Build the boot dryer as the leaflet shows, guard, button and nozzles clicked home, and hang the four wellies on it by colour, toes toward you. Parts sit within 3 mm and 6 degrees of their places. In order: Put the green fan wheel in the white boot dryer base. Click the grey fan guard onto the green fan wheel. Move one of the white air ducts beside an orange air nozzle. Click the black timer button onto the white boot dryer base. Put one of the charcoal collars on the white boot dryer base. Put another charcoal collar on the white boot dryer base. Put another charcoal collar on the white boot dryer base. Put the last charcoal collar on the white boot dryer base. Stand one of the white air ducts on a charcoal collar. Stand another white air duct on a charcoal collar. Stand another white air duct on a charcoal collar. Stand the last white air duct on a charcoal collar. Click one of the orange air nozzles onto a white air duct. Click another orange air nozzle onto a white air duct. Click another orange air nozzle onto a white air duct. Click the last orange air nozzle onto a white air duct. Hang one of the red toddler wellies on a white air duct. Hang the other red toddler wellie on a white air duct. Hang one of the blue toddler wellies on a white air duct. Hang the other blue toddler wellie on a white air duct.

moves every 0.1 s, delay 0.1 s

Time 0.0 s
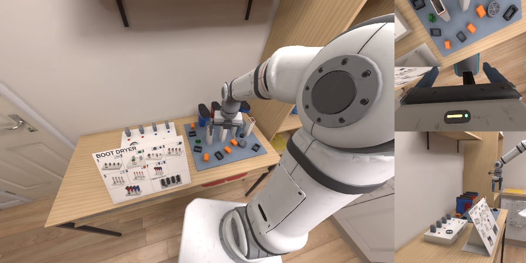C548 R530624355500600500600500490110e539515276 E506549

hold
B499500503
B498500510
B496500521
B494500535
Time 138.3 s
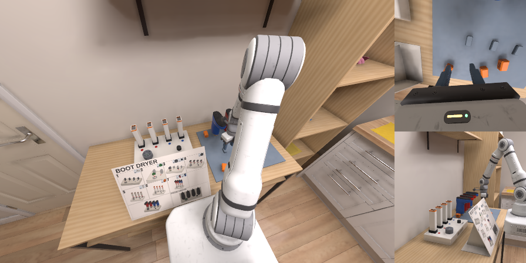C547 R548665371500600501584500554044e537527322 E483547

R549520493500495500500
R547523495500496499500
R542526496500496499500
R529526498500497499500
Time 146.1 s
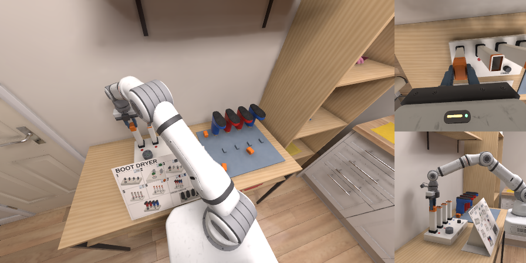C547 R402641392499600502595501530029e467554331 E483547

R500502499500500500513
R500500499
hold
hold
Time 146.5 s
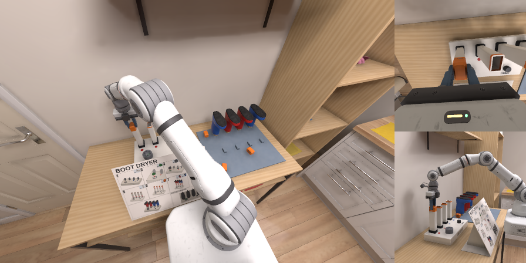C547 R403641391499600502595500530029e468553329 E483547

hold
hold
hold
hold
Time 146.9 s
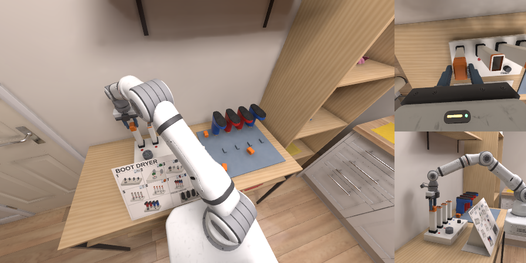C547 R403641391499600502595500530042e468553329 E483547

hold
hold
R500487500
R501474500
R507463498501502500500
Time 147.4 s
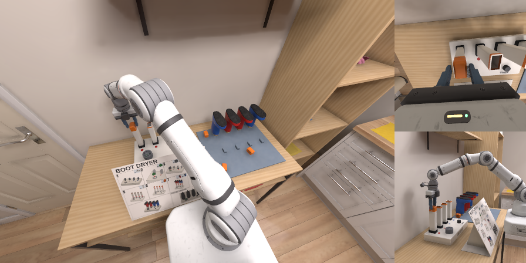C547 R403638391499600502595501530042e469552329 E483547

R516463496501505500518
R531474493501510500500
R544489490500515500500
R550503488501517500500
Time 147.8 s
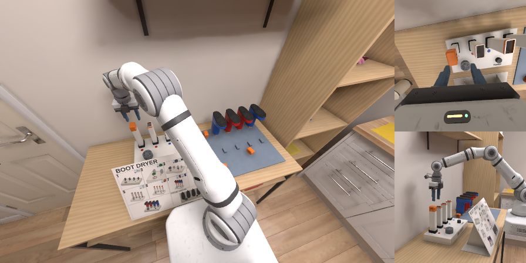C547 R412626389499600503598500519054e475544325 E483547

R551512489501517500500
R551517490501517500500
R552519492501518500500
R552519495501519499500
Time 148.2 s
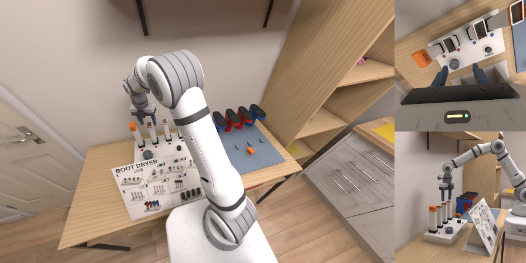C547 R434631385499600505600501494060e488533318 E483547

R551519497501519499500
R550520500501518499500
R549520503501518499500
R547519506501519499500
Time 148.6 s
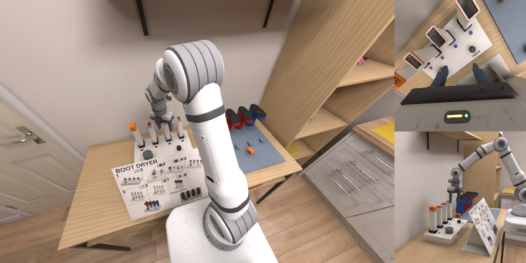C547 R456639384502600506594501467060e497528316 E483547

R546520509501519499500
R545520512501519499500
R543520515501519499500
R541520518501519499500
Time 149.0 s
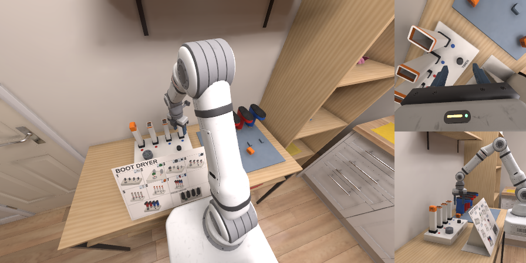C547 R475648389504600507581501442060e503528320 E483547

R540520520501519498500
R539519524501518498500
R537519527502518498500
R536520530502519498500
